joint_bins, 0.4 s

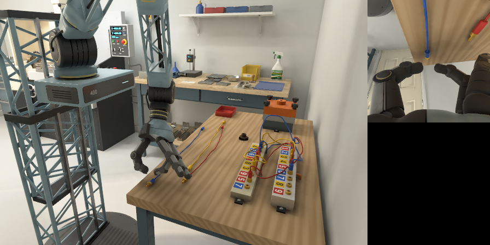R joints 28 49 28 144 73 -55 -70, 438 -149 921, 7 -53 -84, 98 -11 15, 24, tips 0 -25 158, 30 119 162, 0 23 160, -30 125 157. Torso joints 649. Base. Camera 775 -762 1350, -32 88 -35, 94 34 0

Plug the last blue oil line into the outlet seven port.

127 142 125 123 118 122 136 40 128 128 128 128 128 128 128 128 128 128 128 128 128 128 128 128
